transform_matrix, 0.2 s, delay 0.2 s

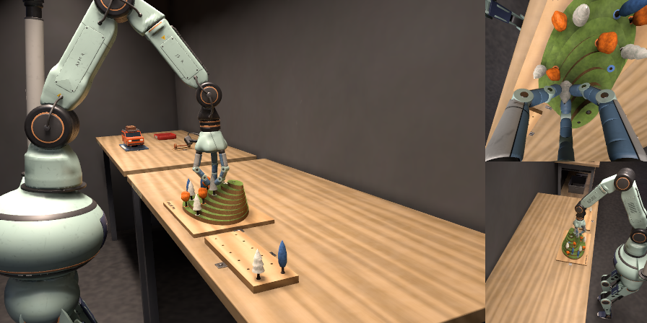R 400 -95 104, 0 0 -100, 100 2 0, 15, tips 0 -17 145, 13 7 145, -13 7 145. Base. Camera 0 -1280 397, 38 91 -19, 92 -39 -4
matrix: -0.022 1.000 0.001 0.400 1.000 0.022 0.002 -0.095 0.002 0.001 -1.000 0.104; gripper: 0.015; thumb: 0.000 -0.017 0.145; index: 0.013 0.007 0.145; middle: -0.013 0.007 0.145
base: 0.000 0.000 0.000

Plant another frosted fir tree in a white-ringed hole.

matrix: -0.022 1.000 0.001 0.400 1.000 0.022 0.002 -0.095 0.001 0.001 -1.000 0.104; gripper: 0.021; thumb: 0.000 -0.020 0.145; index: 0.016 0.008 0.145; middle: -0.016 0.009 0.145
